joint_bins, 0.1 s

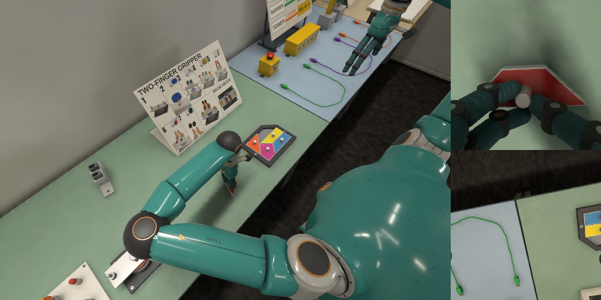R joints 42 135 13 100 -42 104 118, 364 -353 335, 0 0 -100, 0 100 0, 126, tips 0 -75 146, 12 74 147, -12 74 147. L joints 113 72 -79 125 -85 83 -122, 424 163 41, 1 1 -100, -94 35 0, 0, tips 0 10 145, 12 -12 147, -12 -3 144. Torso joints 365. Base. Camera 155 373 768, 44 -33 -84, -63 -78 -2

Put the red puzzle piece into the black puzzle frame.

128 128 128 128 128 128 128 255 128 128 128 128 128 128 128 128 128 131 129 131 128 133 131 127 0 128 128 128 128 128 128 128 128 128 128 128 128 128
